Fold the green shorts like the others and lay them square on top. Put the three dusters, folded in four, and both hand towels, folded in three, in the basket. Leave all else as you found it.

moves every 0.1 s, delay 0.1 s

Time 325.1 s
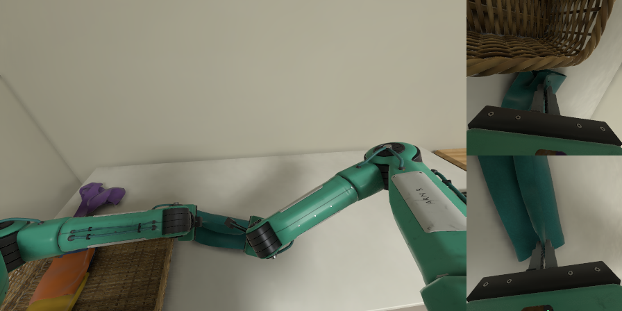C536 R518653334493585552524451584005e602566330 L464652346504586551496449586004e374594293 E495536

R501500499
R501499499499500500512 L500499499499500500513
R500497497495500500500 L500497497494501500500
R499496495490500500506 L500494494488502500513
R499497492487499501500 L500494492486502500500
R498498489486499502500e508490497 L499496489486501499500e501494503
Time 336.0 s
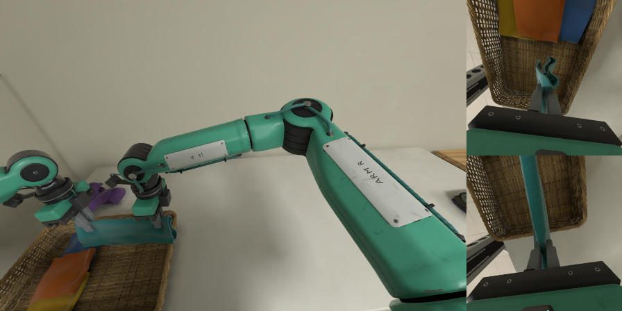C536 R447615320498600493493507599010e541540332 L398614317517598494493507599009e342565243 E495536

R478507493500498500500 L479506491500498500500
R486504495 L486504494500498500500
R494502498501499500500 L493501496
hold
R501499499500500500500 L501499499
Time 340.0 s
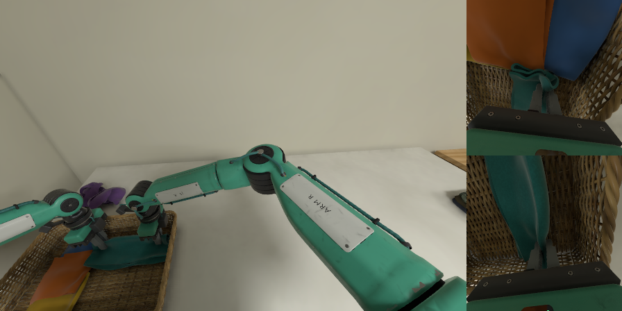C536 R436653327501599489491511599009e523567328 L388652324518598491491511599009e343573246 E495536

hold
R501498505501500500519 L501498505501500500520
R500497510503500500525 L500497510503500501525
R500494511505500501500 L500494511505500501500
R500491509506500501500 L501491509506499500500
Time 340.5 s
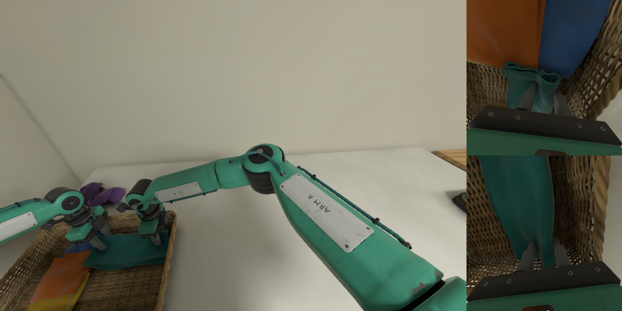C536 R436653330501600492491508599034e523566328 L388652326518598494491508599034e344573247 E495536

R501487506505500500500 L501487506505499500500
R501486502504500500500 L500486503504500501500
R500485501 L500485502
R501485501 L501485501501500500500
R501484501501500500500 L501484500
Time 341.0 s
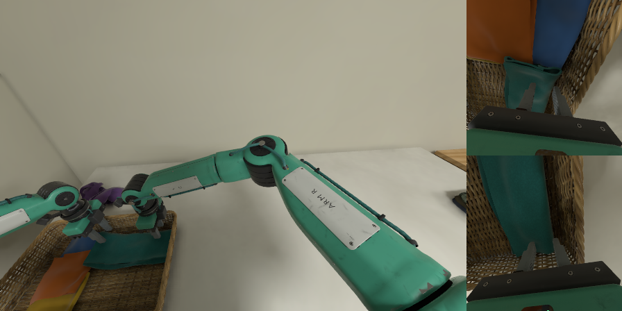C536 R435646333500600499491501600034e523560328 L388645330517598501491501600034e343572246 E495536

R501485500 L501485499
R501491498 L501490499
hold
hold
hold
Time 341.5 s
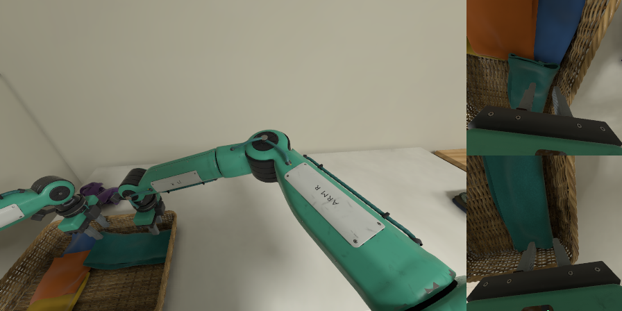C536 R435642333501600500491500600034e524557328 L388640330517598501491500600034e343571245 E495536

R501486499500500501500 L500486500501501501503
R502472499500500502505 L498472501501503501508
R505463499500500502500 L495463502501505502500
R507462499500500502500 L493462505501507503513
R510468500500500503500e513480503 L491468508501508503500
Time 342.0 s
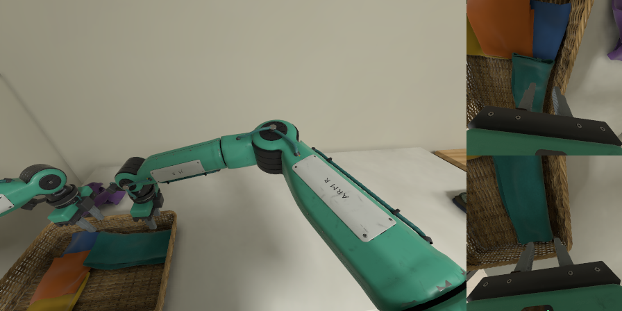C536 R436629334498600500491500600039e527551329 L386628331515599502496499600034e343569244 E495536

R514476500499500503500 L489476512502509503517e502495511
R524481501499500503500 L485482517502510504500e502495512
R535484503500500504503 L483485522503511505504
R544486504500500505500 L482487526504512505500
R549488504499500505500 L481488529504512505505
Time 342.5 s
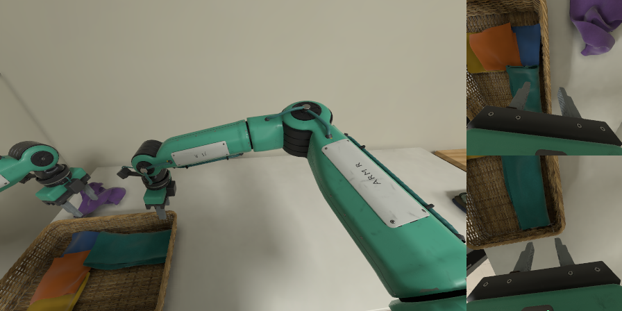C536 R449618335491600500491499600042e542542333 L378617340509600503516495599055e344566249 E495536

R549490504499500505500 L480491529504512505500
R548492504499500505500 L481494527503512505500
R546493503499500505500 L483497525502512505500
R544493503499499505503 L484498524502511505500
R542493503499499505500 L485499522502511504500
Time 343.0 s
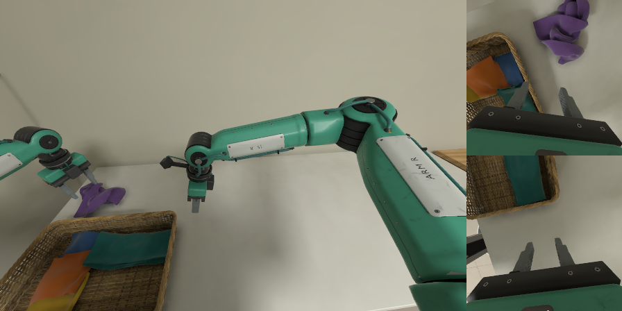C536 R475613337481598499491500600044e574540335 L367614355502600507539493592060e346567260 E495536

R542494503499500505500e548503490 L486500522502511504503
R542495503500500505500e548503487 L486500522502510505500
R541495503500500505500e549507485 L487501521501510505500
R539496502499500505500e544509484 L489502519501509504500
R535498502499500505503e537509484 L490503517501508503500
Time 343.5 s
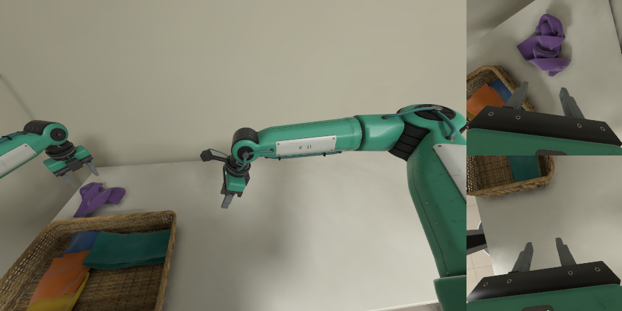C536 R497610339471596498490499600045e602542328 L358615368497600509557495582063e350567270 E495536

R527498501499500504500 L492502512501506503500
R519498501 L495501508501504502500
R510499500500500501500 L498500504500502501500
hold
L500499499
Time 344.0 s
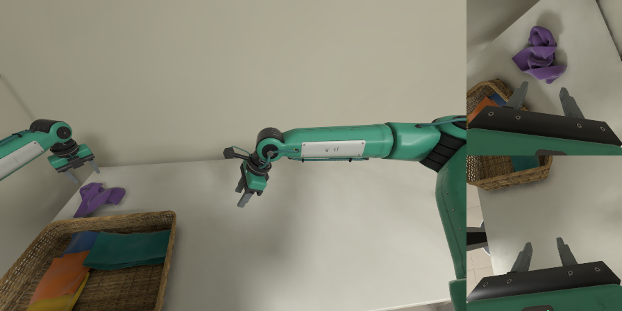C536 R507610340466594497490500600048e616545321 L355616373494599510564496577063e353568275 E495536

hold
R502499499
hold
hold
hold
L495501497500496500500
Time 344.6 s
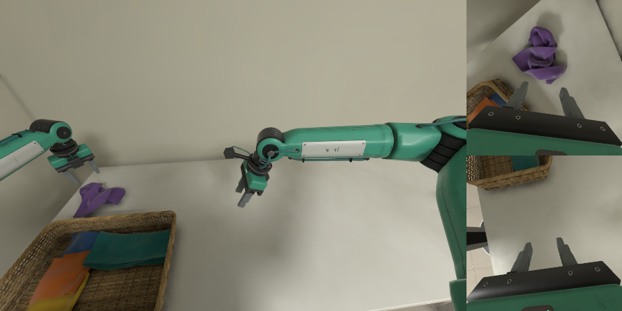C536 R508610340466594497490500600048e616545321 L354616373494599510563496577063e353568275 E495536

L489505494500492499497
L483509492499488498500e499499497
L480512491499485497500e499500497
L481514490499484497500e499504497
L484517490499485498495e500509498
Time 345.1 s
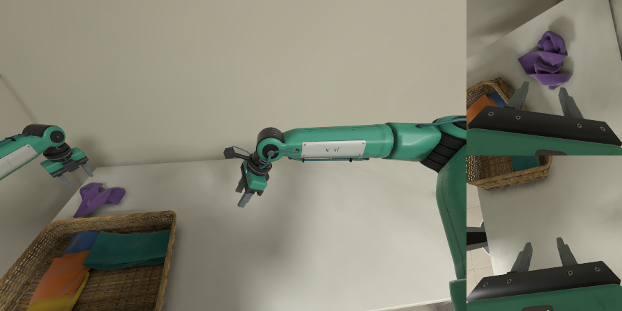C536 R508610340466594497490500600048e617545321 L347621370496600508549495587060e352568273 E495536

L485518490499485498500e500508498
L486520490500484498500
R501500499 L489522489500483498500
L491524488499482498496
L492527487499482498500
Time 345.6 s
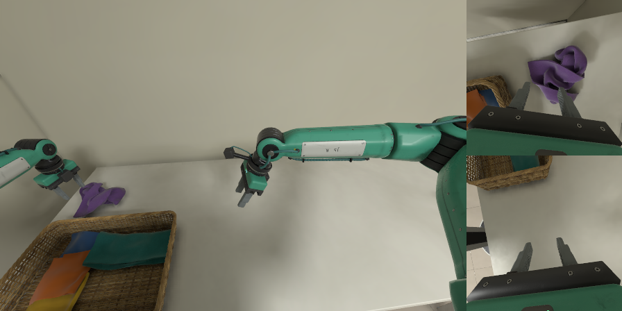C536 R508610340466594497490500600048e617545321 L339632365498600505520495598055e351572270 E495536

L493530488499483499500
L496530491500488499500
L499527495500494499500
L500521498500498500500
L501515499
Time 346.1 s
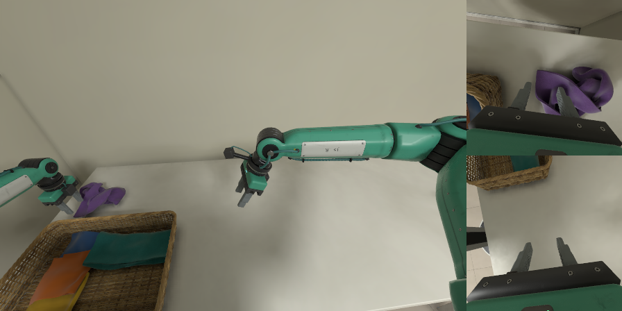C536 R508610340466594497490500600048e617545321 L335649360500600504494496600051e351578268 E495536

L501508499
hold
hold
hold
hold
L501502500
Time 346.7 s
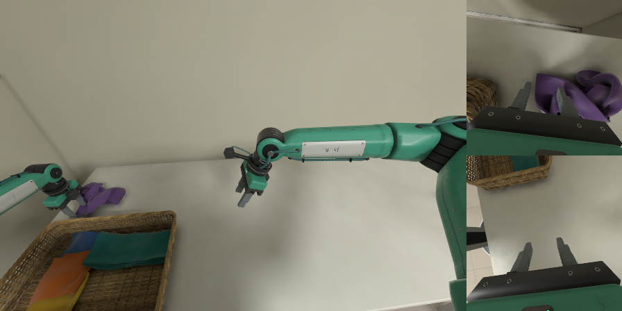C536 R508610340466594497490500600048e617545321 L335653360500600504494496600051e351579268 E495536

L501507501
L501509501
L501508500
L501508499
L501508499
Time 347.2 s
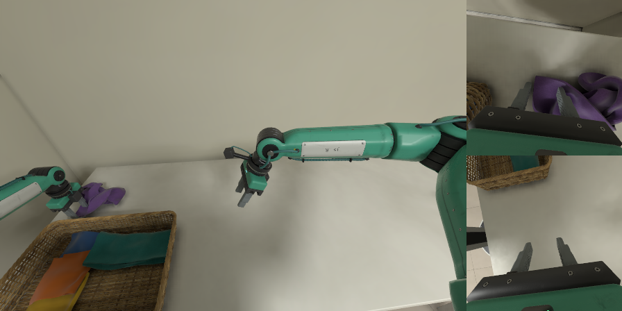C536 R508610340466594497490500600048e617545321 L335658361500600504494496600051e353581270 E495536

L501504499
hold
L501502499
hold
L501502499499500500490
L501502501
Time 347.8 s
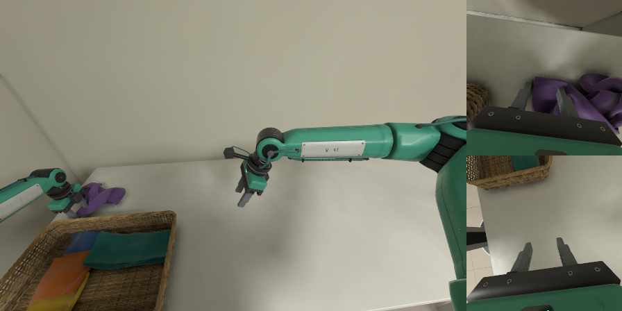C536 R507610340466594497490500600048e616545322 L335659361500600504494496600051e353582270 E495536

L501502503499500500487
L501502504e506500510
L500502504500500500490e505499510
L500502504
L500502504499500500490
